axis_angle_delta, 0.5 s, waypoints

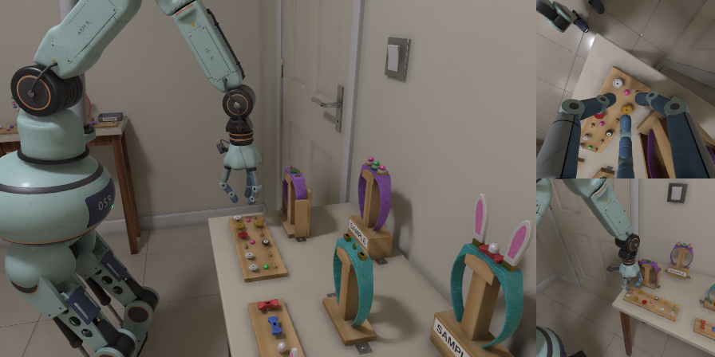R 448 7 85, 1 0 -100, 95 31 1, 33, tips 0 -24 147, 21 12 147, -21 12 147. Base. Camera 596 -917 526, -8 92 -39, 100 9 -1

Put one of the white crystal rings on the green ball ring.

position: -2.1 0.0 -3.0; rotation: 0.14 0.21 -0.97 0.8; gripper: 3.3; thumb: 0.0 -0.1 0.0; index: 0.0 0.0 0.0; middle: 0.0 0.0 0.0
base: 0.0 0.0 0.0
